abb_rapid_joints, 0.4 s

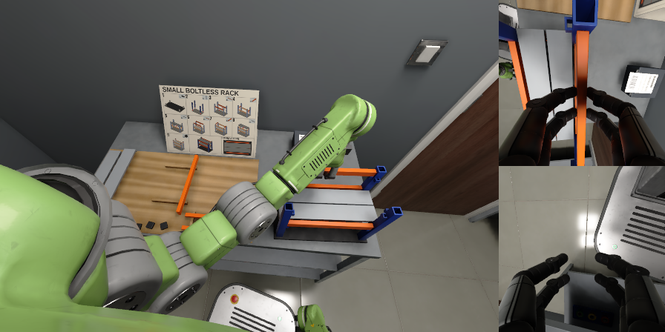R joints -20 -9 -11 53 151 45 95, 158 -221 516, -1 -21 -98, -31 93 -19, 40, tips 18 -28 147, 18 28 147, -18 28 147, -18 -28 147. L joints -31 13 67 34 122 139 -7, 540 -57 1054, 11 2 -99, 95 29 12, 9, tips 18 11 147, 18 -14 146, -18 -13 146, -18 12 146. Torso joints 789. Base. Head 20 55. Camera 100 23 1626, 54 20 -82, 34 -94 0
T_ROB_R: MoveAbsJ [-20.1,-9.0,-10.9,52.5,150.6,44.8,94.8], vmax, fine, tool0;
T_ROB_R: g_MoveTo 39.7;
T_ROB_R: Set_thumb [18.4,-27.9,146.7];
T_ROB_R: Set_index [18.4,27.8,146.9];
T_ROB_R: Set_middle [-18.4,27.8,146.9];
T_ROB_R: Set_ring [-18.4,-27.8,146.9];
T_ROB_L: MoveAbsJ [-31.1,12.7,67.0,33.6,122.0,139.0,-6.8], vmax, fine, tool0;
T_ROB_L: g_MoveTo 9.0;
T_ROB_L: Set_thumb [18.4,11.5,146.8];
T_ROB_L: Set_index [18.4,-13.5,146.4];
T_ROB_L: Set_middle [-18.4,-13.2,146.4];
T_ROB_L: Set_ring [-18.4,12.2,146.0];
Set_torso [789.4];
Set_base [0.0,0.0,0.0];
Set_head [19.9,54.9];

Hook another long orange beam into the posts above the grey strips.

T_ROB_R: MoveAbsJ [-20.1,-9.0,-10.9,52.6,150.6,44.9,94.8], vmax, fine, tool0;
T_ROB_R: g_MoveTo 39.8;
T_ROB_R: Set_thumb [18.4,-28.2,147.2];
T_ROB_R: Set_index [18.4,28.1,147.0];
T_ROB_R: Set_middle [-18.4,28.1,147.0];
T_ROB_R: Set_ring [-18.4,-28.1,147.0];
T_ROB_L: MoveAbsJ [-31.0,12.8,66.6,33.7,122.3,138.7,-6.7], vmax, fine, tool0;
T_ROB_L: g_MoveTo 15.6;
T_ROB_L: Set_thumb [18.4,15.7,146.7];
T_ROB_L: Set_index [18.4,-17.4,146.7];
T_ROB_L: Set_middle [-18.4,-17.0,146.8];
T_ROB_L: Set_ring [-18.4,16.2,146.3];
